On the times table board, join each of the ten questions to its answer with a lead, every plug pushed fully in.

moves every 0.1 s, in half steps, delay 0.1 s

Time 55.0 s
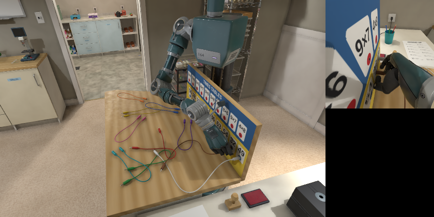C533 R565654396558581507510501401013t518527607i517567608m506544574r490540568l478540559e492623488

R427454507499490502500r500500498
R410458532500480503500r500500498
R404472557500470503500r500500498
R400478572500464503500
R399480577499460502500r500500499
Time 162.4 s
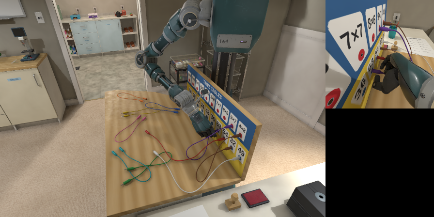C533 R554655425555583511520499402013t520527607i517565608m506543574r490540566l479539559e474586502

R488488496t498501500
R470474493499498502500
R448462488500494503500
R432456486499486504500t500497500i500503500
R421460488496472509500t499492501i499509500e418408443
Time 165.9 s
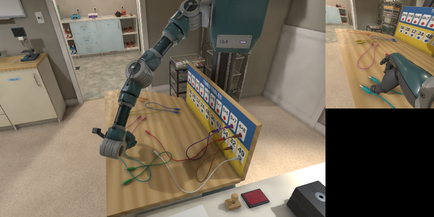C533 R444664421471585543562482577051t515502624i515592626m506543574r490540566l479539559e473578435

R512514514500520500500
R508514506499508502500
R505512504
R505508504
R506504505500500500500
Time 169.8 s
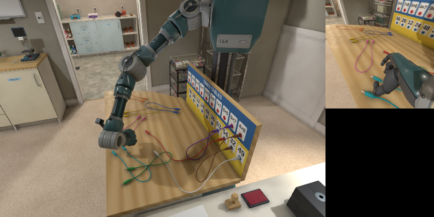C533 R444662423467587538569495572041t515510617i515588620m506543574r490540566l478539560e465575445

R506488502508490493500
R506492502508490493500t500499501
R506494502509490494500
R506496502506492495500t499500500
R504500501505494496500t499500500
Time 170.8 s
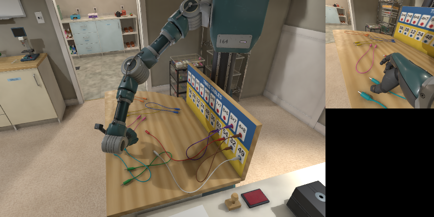C533 R445661423469585542560483578051t515502624i515592625m506543574r490540566l478539560e468577441

hold
R503498500
hold
hold
R509504512501508498500
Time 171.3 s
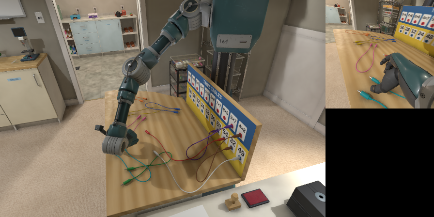C533 R445662423469585542560483578051t515502624i515592625m506543574r490540566l478539560e469577440

R514510521501516498500
R513514520501514498500
R509514512500508500500
R506516505
R505514504
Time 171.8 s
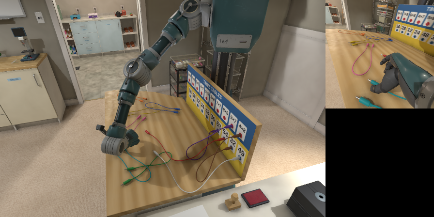C533 R447665426474585545566482573051t515502624i515592625m506543574r490540566l478539560e470579440

R503510502
R505504504
R510502507
R516500512t500502500i500498499
R519498517t500505496i500492490
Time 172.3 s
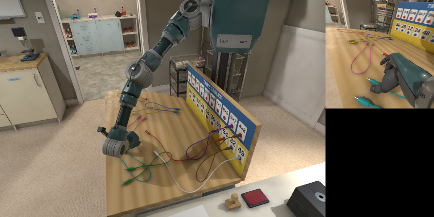C533 R448668426474585545566482573051t515501624i515592625m506543574r490540566l478539560e472581439

R519498517t500510489i501488482
R515496514t500512483i501490485
R508494506t500510487i501490493
R501492498496502505500t501511493i502490499
R492492491490504510500t501510498i501495500
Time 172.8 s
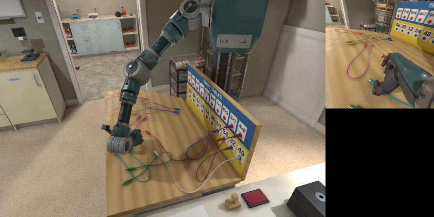C533 R451668429474585545566482573029t516516609i516576608m506543574r490540566l478539560e469580445

R484494488489504512500t501509499i500495500
R481496483490502510500t500501499i500495498m500500499r500500499l501500499
R480494480490502510500t499495500i500498500m499500500r500500499
R480494480490502510500t501500500i500499500r500499500
R484494485492502507500t501503500m500500501r500500501
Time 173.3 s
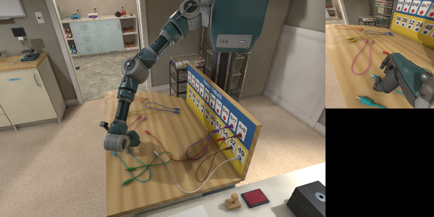C533 R447667425467586538569494572016t517524606i517566607m506543574r490540566l479539559e467578445

R490496490495500504500t501505500l500500501
R496498495t500505498i501494498m500500499r500501499l500500499
Rt500511496i502488495m500500497r500500497l500500498
Rt500500499i500499500m500501500r500500499l500500501
Rt500497501i499506502m500500502r500500501l500500501
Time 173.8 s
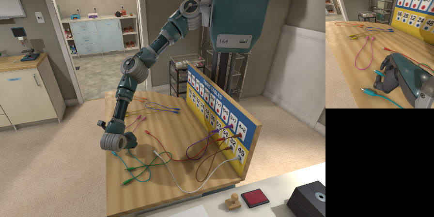C533 R444666422465587535570499572006t517531605i518560605m506543573r490540565l479539558e467577445

Rm500500502
R507508508
R512518514499498502500t500499501
R513524512
R508524506
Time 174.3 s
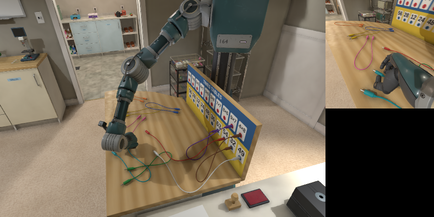C533 R444668423464587535569499572011t518528606i517566607m506543574r490540566l479539559e467578445

R504522501
R503518502
R503514502
R503510502t500503500i500498500
Rt500505500i500495500
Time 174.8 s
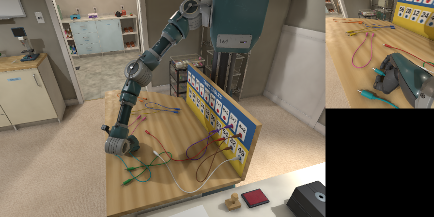C533 R445674424464587535569500572012t518528606i517566607m506543574r490540566l479539559e471581443

hold
R503500502i501495500
R503502502i501495500
R503504502t500501500i501495500
Rt499502500i500495500
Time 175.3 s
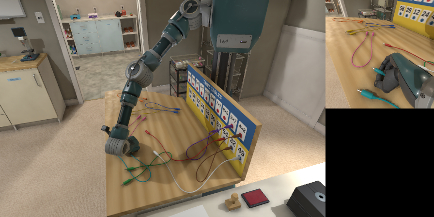C533 R445675424464587534569500572004t518533606i519560608m506543574r490540566l479539559e472582442

R502504501t499499500i499500500
Rt499503499i500498499m500500499r500500499l500500499
Rt500506497i501495497m500500497r500500497l500500497
R503504502t500508497i501492497l501500497
Ri501493497m500500497r500500497
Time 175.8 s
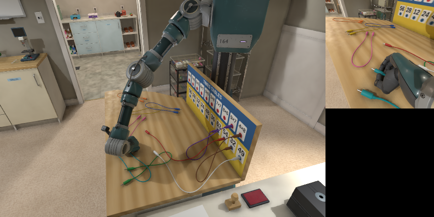C533 R445675424464587535569500572001t518534605i519557607m506543573r490540564l478539558e472582441

Rt500507497i501492497m500500497r500500497l501501498
Rt501508497m500500497l501501498
Rm500500497r500500497l500500498
Rm500500497l500500498
Rm500500497r500501497l500500498
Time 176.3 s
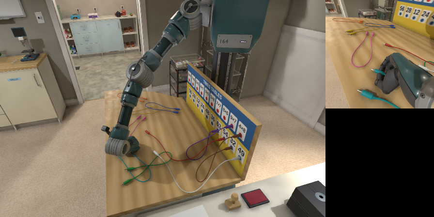C533 R445675424464587535569500572000t518535605i519556607m506543568r490540560l479540554e472582442

hold
Rm500501498l500501498
R502502501m500501498r499501499
R502494501
R503480500
R503460500499502502500t500506498i501493497m500501499r500501499l500501500
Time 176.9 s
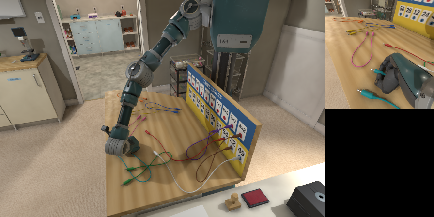C533 R445674424464587534569500573000t518535605i519556607m506544563r490542557l478541551e472582442

R503442500499504502500t500503499i501496498
R506422495502508501500r500501499
R511404486502516501500t501504498i501495497
R520384467503532502500t501505498i501494497
R525370454505548504500t501506497i501493496e470446490
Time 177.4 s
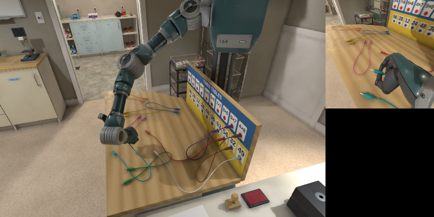C533 R446655421466586537575501566001t518535606i519556608m506545562r490543556l478542551e462574449

R531364446506556502500t501507497e470430477
R530362445506558502500t501508496i501492495e469420474
R528362446506558502500e473416477
R525360451507560500500t502509496i502491495e477426490
R516356459507558500500
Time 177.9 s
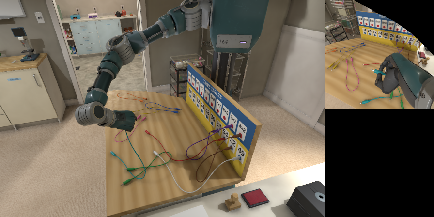C533 R454621408486584553597501524001t518535605i519556607m506545562r490543556l478542551e454556447

R507354468507556500500
R498352476506554499500e481438521
R491352486506554499500e481428528
R481350495506550499500e483420529
R475352503507548498500e487424533
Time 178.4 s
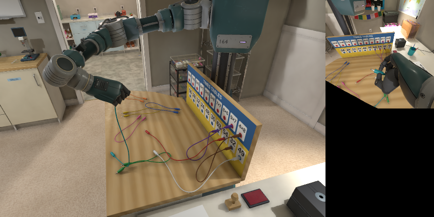C533 R455583401514581557597501475001t518535605i519556607m506545562r490543556l478542551e449540452

R472354507505548496500t501507497i501492496
R477360507504548498500t501508497i501491495e496434532
R485382506504542498500t501509497e497450528
R496406505504536498500t501508497i501492496e497470523
R504426505502532497500t501507497i501493496e496484525
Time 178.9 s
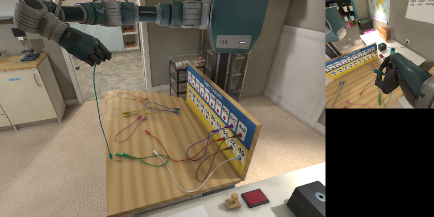C533 R449549402538578550580500439001t518535606i519556608m506545562r490543556l478542551e446523461

R507436508501530498500t501503499i501496498
R511446516501526498500
R516456525501522498500m500500501
R520462533500522500500t501504498
R524466538500520500500
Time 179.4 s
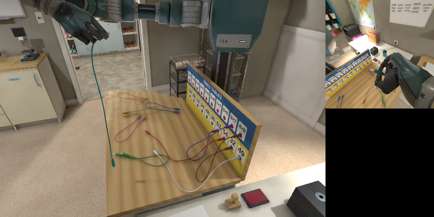C533 R452535405550576541563500422001t518534606i519556608m506545563r490543556l478542551e445520471

R524474541500520500500
R524478538500520500500
R524486538500520500500
R524494538500518500500
R524504538501518498500
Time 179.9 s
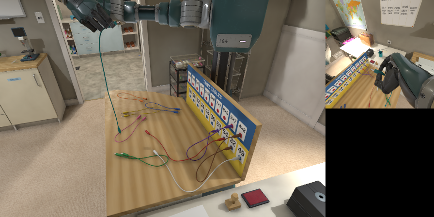C533 R457529414556577531548500412001t518534606i519556608m506545563r490543556l478542551e446524486

R524512538501516498500
R523520540500516500500
R525528539500516500500
R535542539500518500500e526536568
R548556539502516501500
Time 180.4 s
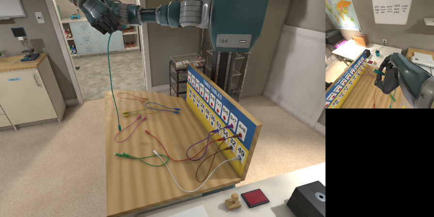C533 R463534423561576523534501406001t518534606i519556608m506545563r490543556l478542551e450530502

R569580532505510504500
R586600523508506506500t501505498i501495497
R596610513510502507500t501506497i501494496e531516551
R596612510510500507500t501507497i501493496e525512537
R594616509510500507500t501508497i501492496m500500499e519504527
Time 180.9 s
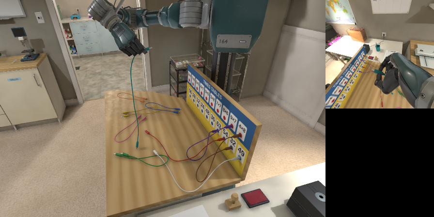C533 R482558430559578523527508404001t518535606i519556608m506545563r490543556l478542551e458537519

R590620508510500507500t502509496i502492495e511494518
R584622509510500507500i502491495e501486506
R580624508508500506500t502509496e491486488
R575628507508500506500e479484469
R572630504507500508500e466482449
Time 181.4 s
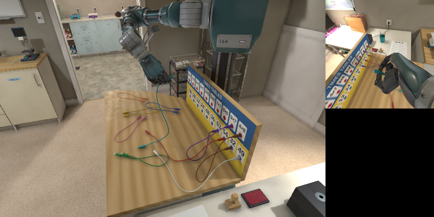C533 R504589433555578530527518405001t518535606i519556608m506545562r490543556l478542551e459535521

R568634506507500508500e453476414
R564634506507500508500e445482380
R562638504508500509500e453506356
R562636504507500508500e469544359
R564630506505500506500e487572375
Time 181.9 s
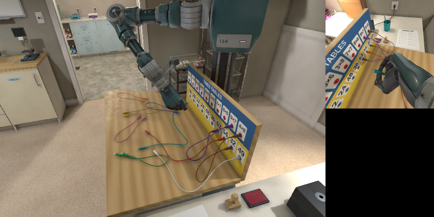C533 R520624435550578537527526407001t518535606i519556608m506545562r490543556l478542551e447532495

R567624508504500505500e504592402
R570606510504500505500
R572586512
R566558512500502503500
R559534512
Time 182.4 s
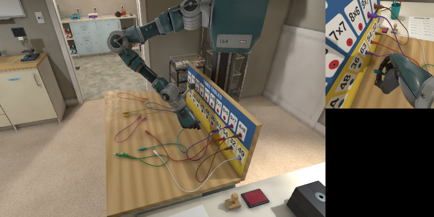C533 R538651437548578541527531409001t518535606i519556608m506545562r490543556l478542551e449555471

R543518510t502508497i501492495
R530510507t501505498i500494496
R516504505t501504499i500496498
Rm500500501
R504500501499500502500
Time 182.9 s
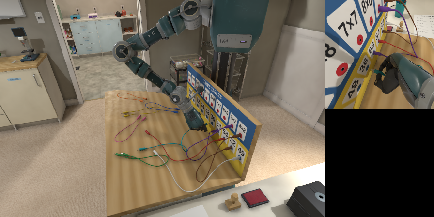C533 R546655440548578540526531409001t518534607i519556608m506545562r490543556l478542551e453566471

Ri501496497
hold
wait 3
R502500501
R502502501
hold
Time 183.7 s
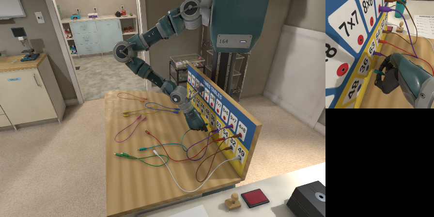C533 R546655439547579540526531408002t518534607i519556608m506545563r490543556l478542551e454566472

R502500501
hold
hold
R509500502502496501500
R517502501502490501500
R518502499500490500500
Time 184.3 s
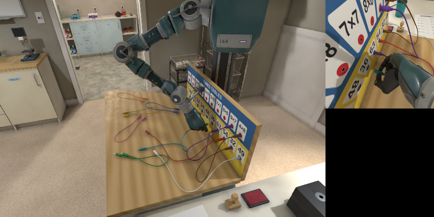C533 R547655440546578541528532409002t518534607i519556608m506545563r490543556l478542551e454566471

R514500501
R510498503
R512498504
R512496504
R512496504
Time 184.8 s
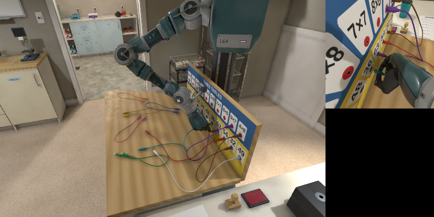C533 R550655440545579543531531410002t518534607i519556608m506545563r490543556l478542551e455568468

Rt501505498r500500501
R508498503t502506497i501494497
Rt501507497i501493497r500501500
Rt501508496i501493496r500500499
Rt501509495i502491495
